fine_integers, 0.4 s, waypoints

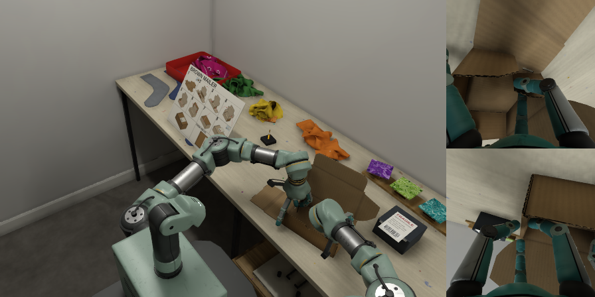R 598 -144 74, 60 -5 -80, 20 98 9, 30, tips 0 -10 147, 17 13 147, -33 19 147. L 592 62 38, 22 0 -98, 34 94 7, 73, tips 0 -5 138, 95 -57 128, -16 -5 146. Base. Camera -149 -433 984, 48 61 -63, 80 -60 3
59779,-14430,7393,2847,24751,279,3035,0,-988,14670,1729,1287,14730,-3295,1911,14674,59227,6235,3799,5214,28806,560,7280,0,-535,13769,9455,-5743,12823,-1642,-517,14622,0,0,0

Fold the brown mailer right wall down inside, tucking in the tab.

59824,-14510,7259,2857,24766,252,2915,0,-936,14683,2102,120,14562,-3351,1949,14599,59227,6296,3355,5178,28878,597,7327,0,-1711,12804,9472,-5739,12804,38,745,13632,2,-5,-4
